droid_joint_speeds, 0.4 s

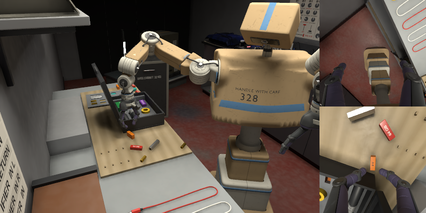R joints 53 127 -73 114 -68 14 124, 84 -616 91, -1 0 -100, 76 -65 -1, 30, tips 0 -24 146, 0 23 147. L joints 132 -6 -119 76 -67 48 -99, 405 59 228, 0 0 -100, 0 -100 0, 126, tips 0 75 146, 0 -74 147. Torso joints 509. Base. Camera 1051 -323 686, -89 -13 -45, -14 99 -1

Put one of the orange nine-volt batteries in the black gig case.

[0.01, -0.03, -0.05, 0.00, 0.03, -0.03, 0.01, 0.76, 0.000, 0.000, 0.000, 0.000, 0.000, 0.000, 0.00, 0.00, 0.00, 0.00, 0.00, 0.00, 0.00, 0.00, 0.000, 0.000, 0.000, 0.000, 0.000, 0.000, 0.000, 0.000, 0.000, 0.000]
